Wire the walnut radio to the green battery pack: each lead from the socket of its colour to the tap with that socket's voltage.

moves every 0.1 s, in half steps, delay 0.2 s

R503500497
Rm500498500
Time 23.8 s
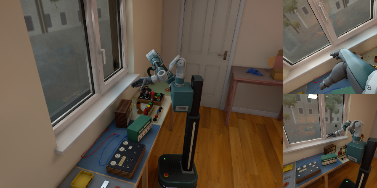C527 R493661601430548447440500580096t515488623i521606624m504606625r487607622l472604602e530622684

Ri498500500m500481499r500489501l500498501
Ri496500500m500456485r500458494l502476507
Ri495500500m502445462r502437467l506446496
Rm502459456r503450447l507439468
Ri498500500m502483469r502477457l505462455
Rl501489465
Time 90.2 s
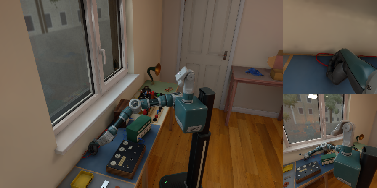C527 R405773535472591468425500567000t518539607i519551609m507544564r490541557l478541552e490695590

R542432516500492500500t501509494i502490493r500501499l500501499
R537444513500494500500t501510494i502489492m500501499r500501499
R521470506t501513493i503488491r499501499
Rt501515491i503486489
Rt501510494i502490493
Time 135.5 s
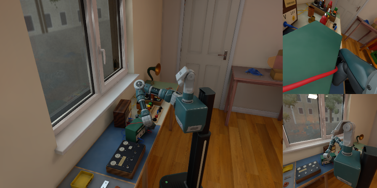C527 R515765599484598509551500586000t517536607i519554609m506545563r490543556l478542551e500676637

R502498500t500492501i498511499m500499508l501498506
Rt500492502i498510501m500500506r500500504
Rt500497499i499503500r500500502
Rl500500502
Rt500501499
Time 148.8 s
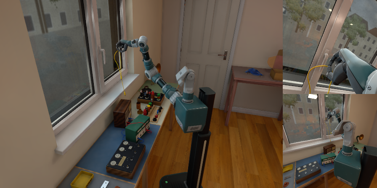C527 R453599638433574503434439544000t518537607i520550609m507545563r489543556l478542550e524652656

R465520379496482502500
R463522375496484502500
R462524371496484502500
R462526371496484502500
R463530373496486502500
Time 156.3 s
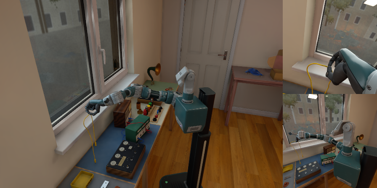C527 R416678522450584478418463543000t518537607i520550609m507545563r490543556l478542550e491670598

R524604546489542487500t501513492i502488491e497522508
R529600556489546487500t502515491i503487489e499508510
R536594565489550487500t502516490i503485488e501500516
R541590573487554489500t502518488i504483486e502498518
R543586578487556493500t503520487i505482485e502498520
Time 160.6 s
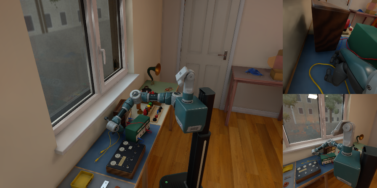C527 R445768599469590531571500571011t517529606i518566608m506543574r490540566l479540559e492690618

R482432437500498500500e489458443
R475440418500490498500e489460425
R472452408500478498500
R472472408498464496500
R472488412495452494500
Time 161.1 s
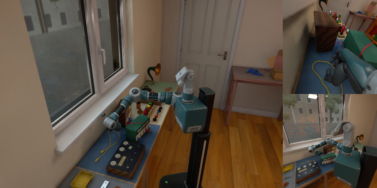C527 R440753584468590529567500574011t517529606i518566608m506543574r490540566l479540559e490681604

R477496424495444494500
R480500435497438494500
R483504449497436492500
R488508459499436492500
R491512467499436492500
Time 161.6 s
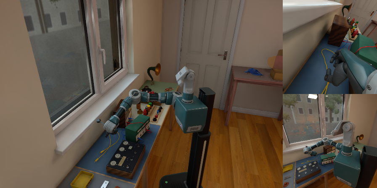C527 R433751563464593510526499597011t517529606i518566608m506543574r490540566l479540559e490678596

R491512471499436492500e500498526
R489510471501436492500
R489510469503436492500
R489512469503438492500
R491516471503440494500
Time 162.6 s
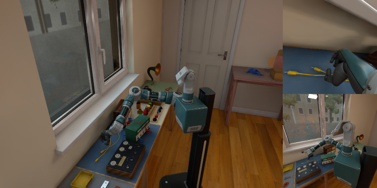C527 R428759547484597483428500569011t517529606i518566608m506543574r490540566l479540559e490678605

hold
hold
hold
R500504496
R493512491500500498500
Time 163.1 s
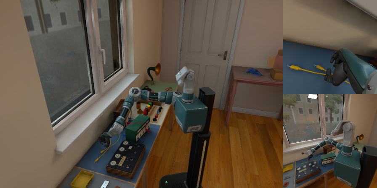C527 R428762547485597483425500566011t517529606i518566608m506543574r490540566l479540559e490679605

R486522481498502496500
R482528478498502496500
R486530479498502496500
R491528485498500498500
R497526492
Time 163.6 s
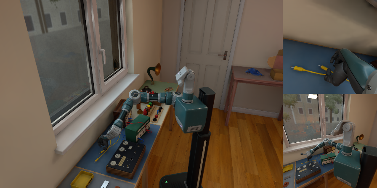C527 R424768543488598482426503567011t517529606i518566608m506543574r490540566l479540559e490684600

R500524498
R502520500
R502512498
R502504498
hold
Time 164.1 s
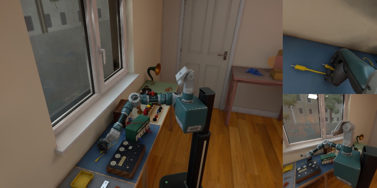C527 R424774542488597481426504567011t517529606i518566608m506543574r490540566l479540559e489688598

hold
hold
Rt500503500i500497500
Rt500505500i500495500
R502498500
Ri501495500
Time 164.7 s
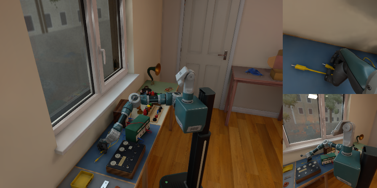C527 R424774542488597481426504567009t517530606i518564608m506543574r490540566l479540559e489688597

Ri501495500
Ri501495500
Rt500496500i500495500
Ri500495500
Rt500503499i500497498
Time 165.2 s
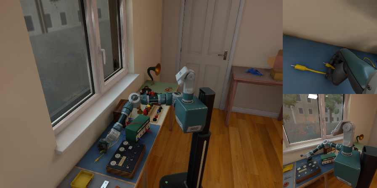C527 R424774542488597481426504567002t517533606i519557608m506543574r490540566l479540559e489688598

Rt501513495i502491494m500500497r500501498l500500498
Rt502520491i503486490r500500497
Rt502519490i503485489m500500497r500500497l500500497
Rt502519489i503483488m500500497r500500497
Rm500500497r500500497l501501498
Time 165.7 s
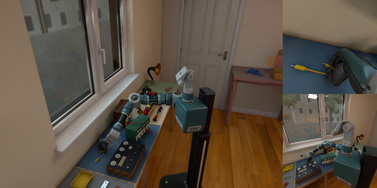C527 R423774542488597481426504567000t518535606i519555608m506543572r490540564l479540557e489688598

Ri503483488m500500497r500500497l501501498
Rm500500497r500500497l500501498
hold
Rm500500497r500501497l500500498
hold
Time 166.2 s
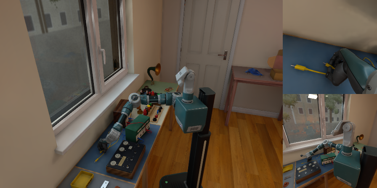C527 R423774542488597481426504567000t517536606i519555608m506543567r490540559l479541554e489688598

Rm500501497l500501498
hold
Rr500501499l500501499
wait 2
R504486498m500501499r499502499
R506472499500502500500
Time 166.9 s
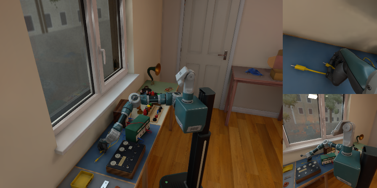C527 R423774542488597481426504567000t517536606i519555608m506544563r490542556l478542551e489688598

R512448503498506500500
R525430506498510498500
R543414510496516498500
R560406515494524497500
R576404519492532497500
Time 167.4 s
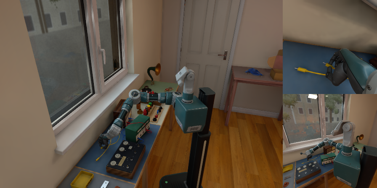C527 R428760543487597480430506572000t517536606i519555608m506545562r490543556l478542551e490679603

R586408522492536497500e516440539
R590414524491538495500e520442540
R594420524491538495500
R601436527490538497500
R609454528490538497500
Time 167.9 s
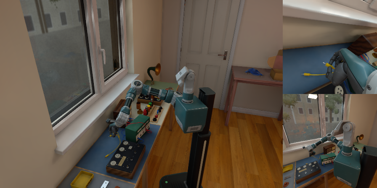C527 R450737550483596477456514589000t517536606i519555608m506545562r490543556l478542551e494664614

R617476532490538497500
R621490531492538499500e515486533
R625498533492538499500e513490529
R627502533490538499500e512494527
R623512531490538499500e508500521
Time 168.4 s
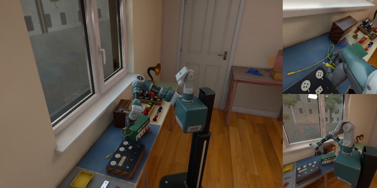C527 R479730559474593475488522597000t517536606i519555608m506545562r490543556l478542551e499658624

R615524530490538501500
R599546525492538501500
R586568520492538501500
R572592516492538501500
R560604515492536503500
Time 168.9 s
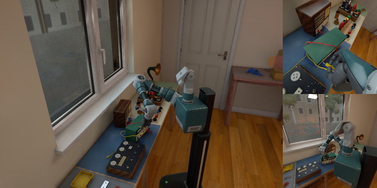C527 R506739567464591478520531593000t517536606i519555608m506545562r490543556l478542551e498662625

R547598512492532503500e478570482
R535582511494526503500e486560483
R523558508496516500500e493542495
R512536505498508500500
R506516501
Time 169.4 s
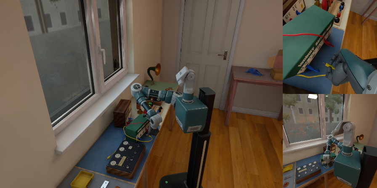C527 R516761570457588482541537583000t517536606i519555608m506545562r490543556l478542551e493678619

hold
hold
hold
R490502505498502496500
R479504512495504490500
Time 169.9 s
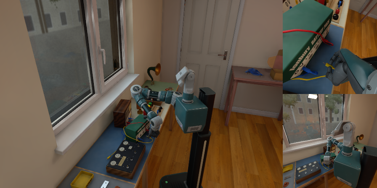C527 R517764571456588483543537582000t517536606i519555608m506545562r490543556l478542551e493680619

R468506519493504487500
R462508521491502487500
R467506517493502491500
R479502512
R487500507
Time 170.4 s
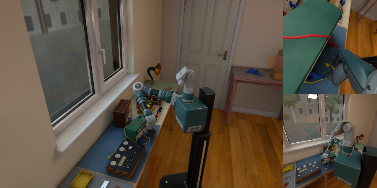C527 R509766575465591478549537579000t517536606i519555608m506545562r490543556l478542551e498679634

R488500505
R489498507
R489498507
R492500505
R494500503t503517490i504482487
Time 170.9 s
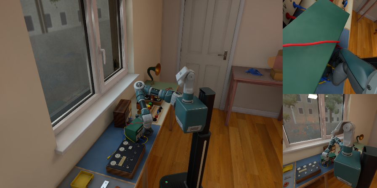C527 R505766577465591478549537579000t517536606i519555608m506545562r490543556l478542551e500679637

hold
hold
hold
R488500505
R481500510
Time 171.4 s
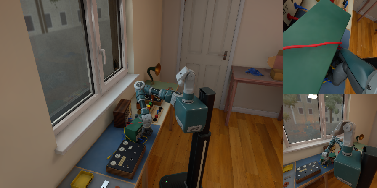C527 R504766578465591478549537579000t517536606i519555608m506545562r489543556l478542551e500679638

R479500510
R477500510
R480500506
hold
R490498503
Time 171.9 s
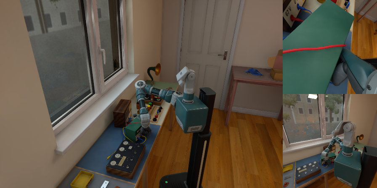C527 R501766579466591478549537579000t516536606i519555608m506545562r490543556l478542551e502679640

hold
hold
hold
hold
R502498500
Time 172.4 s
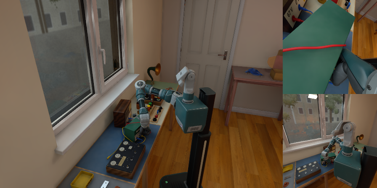C527 R500766579465591478549537579000t517536606i519555608m506545562r490543556l478542551e502679640

R506498497
R508498495
hold
hold
hold
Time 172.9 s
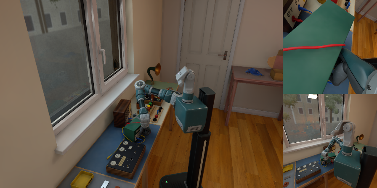C527 R500766579465591478549537579000t518536606i519555608m506545562r489543556l478542551e502679640

hold
hold
hold
hold
hold
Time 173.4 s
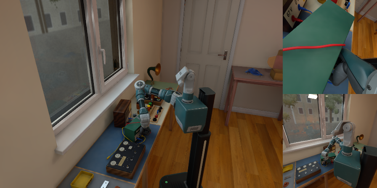C527 R501766579465591478549537579000t518536606i519555608m506545562r490543556l478542551e501679640

hold
hold
hold
hold
hold
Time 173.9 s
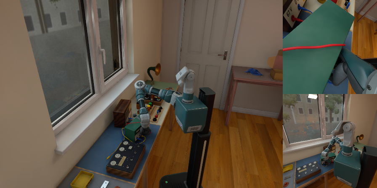C527 R501766579465591478549537579000t518536606i519555608m506545562r490543556l478542551e501679640

hold
hold
hold
Rt501516491
Rt500508496i502491494
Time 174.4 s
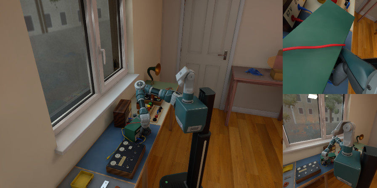C527 R501766579465591478549537579000t518536606i519555608m506545562r490543556l478542551e501679640

Rt500499500i500499500
Ri500501500
Rt501498500i500502500
Rt501498500i500502499
Rt500497500i499503500
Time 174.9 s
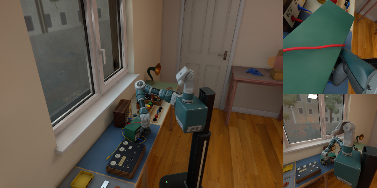C527 R501766579465591478549537579002t518534606i518557609m506545562r489543556l478542551e502679640

Rt500493501i499509499m500499505r500499502l500500502
Rt499495501i499508500m500499506r500498506l501498505
Rt500498500m500500506r500498504l500499503
Ri500501500m500500506r500498506l501498505
R504500498m500500505r500499505
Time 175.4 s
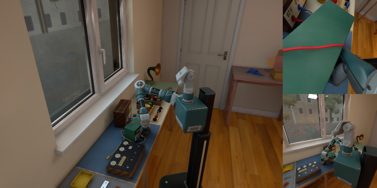C527 R501766579465591478549537579012t518528607i517566608m506544568r490541560l478541555e502679640

Rm500499504
R508492499m500500502l500500502
R512478501r500500501
R516456497500498500500m500500501e508472503
R517432486502492500500e506456495
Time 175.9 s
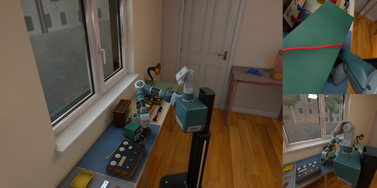C527 R502764579465591478549537579011t518528607i518566608m506544573r490540565l478539559e502678640

R509416465504484500500e496448478
R495410444506476499500e486444459
R478412430506470499500e485444441
R467418423508464499500
R451436424508458499500
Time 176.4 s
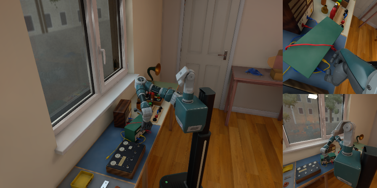C527 R502743569469592476535534587011t518529607i518566608m506544574r490540566l478539559e500664632

R432458432510454501500
R410482442510448503500
R395500447512440503500e488500455
R385512452512438505500
R383516452513438507500
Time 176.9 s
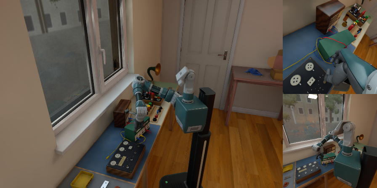C527 R483734552481595474494526596011t518528607i518566608m506544574r490540566l478539559e497659617

R387524454513438507500
R394536455513436507500
R404556458511438509500
R414576461509440511500
R427584464507444511500
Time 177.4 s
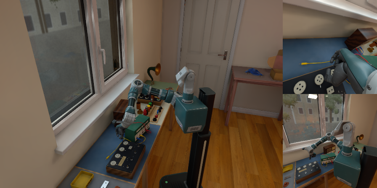C527 R454742540491597477442514580011t518528607i518566608m506544574r490540566l478539559e493665607

R441584469505450510500e488550475
R458570478503464508500e492538481
R477550486501478506500e495530488
R491528495500490504500
hold
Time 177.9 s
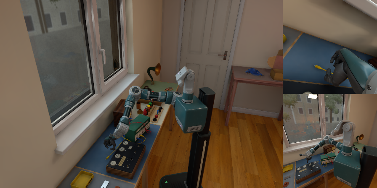C527 R440761532494597478415507553011t518529607i518566608m506544574r490540566l478539559e490676601

hold
R502500498
hold
R500504496
R497508490
R494516482
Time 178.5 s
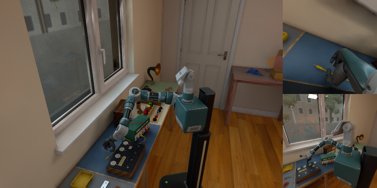C527 R440762532493597478415506552011t518529607i518566608m506544574r490540566l478539559e490677601

R490524473
R490530473498498500500
R492530479
R495528488e497546492
R499526494e500542500
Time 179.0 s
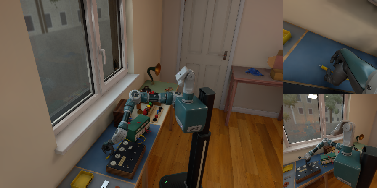C527 R437768527494597477414507551011t518529607i518566608m506544574r490540566l478539559e490683595

R502524500
R502514500
R502508498
hold
hold
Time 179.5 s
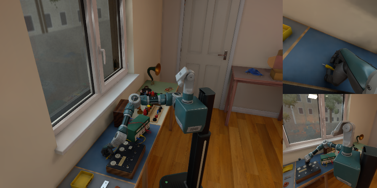C527 R436774526494597477414507551011t518528607i518566608m506544574r490540566l478539559e489689595

R502500500t499503500i500497500
R502498500t500505500i501495500
hold
Rt500498500i500495500
Ri500495500
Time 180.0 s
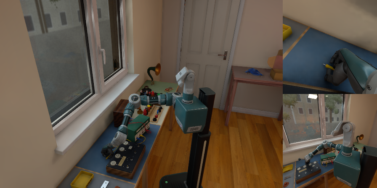C527 R437774526494597477414507551006t518532607i518562608m506544574r490540566l478539559e489689595

R502498498i500495500
Ri501495500
Ri501495500
Ri501495500
Rt500505498i500496498m500500499
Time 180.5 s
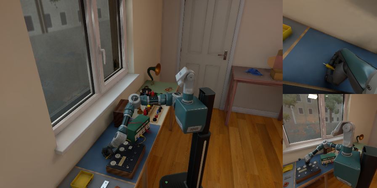C527 R436774526494597477414507551006t517529607i519555608m506544574r490540566l478539559e489689595

Rt501513495i501491494m500500497r500500498l501500498
Rt502519491i503486489r500500497
Rt502518490i502484487m500500497l501501497
R502500500t503519489i500482487m500500497r500500497
Ri503481486m500500497r500500497l501500498
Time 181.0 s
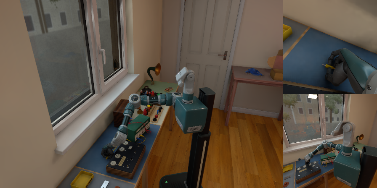C527 R437774526494597477414507551000t517534606i522553608m506544571r490540563l479539558e489689595

Rm500500497l500500498
Rt502517490i504481486m500500497r500500497l500500498
hold
Rm500500497r500501497l500501498
hold
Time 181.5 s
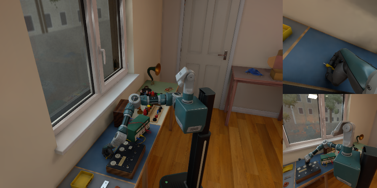C527 R436774526494597477414507551000t518534606i519553609m506544567r490540560l478540554e489689595

hold
Ri504481485m500501498r500501499l500501498
hold
hold
Ri504481485r500501499
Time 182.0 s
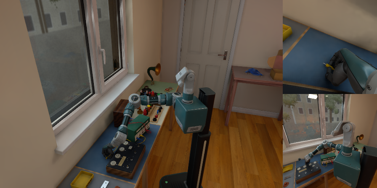C527 R436774526494597477414507551000t518534606i519553609m506544563r490541557l478542552e489689595

hold
R502498500
R502486500
R502470502
R505444512500502500500
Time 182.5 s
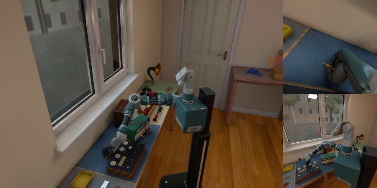C527 R437774526494597477414507551000t518534606i519553609m506545563r490542556l478542551e489688595

R512426527500504500500
R525416550498508500500
R536418569496512498500
R545420582494514499500
R550422588494514499500
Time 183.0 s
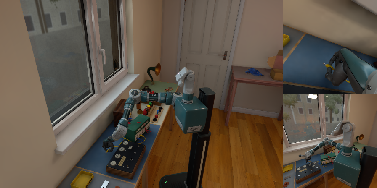C527 R440757534492597476417507555000t518534606i519553609m506545563r490542556l478542551e491676608

R550426590496514498500
R550428592496516496500t501517490i505480484r500501500
R553434594494518497500
R557440597492522497500
R557448599492524499500e565486597
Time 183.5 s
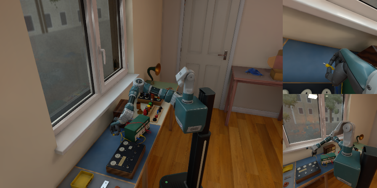C527 R451737558490596472425511565000t518534606i519553609m506545563r490543556l478542551e501666635

R559456603492528499500e573494596
R560462605490530499500e581508595
R560466607490532499500
R558478607488536499500
R558494607486540501500
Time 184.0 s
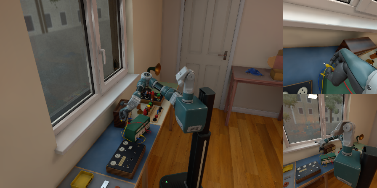C527 R466725585483593467442518580000t518534606i519553609m506545563r490543556l478542551e521666660

R556512609484548503500
R554526612484554505500
R552534612484554505500
R548536610484550505500
R546538612488540505500e631582524
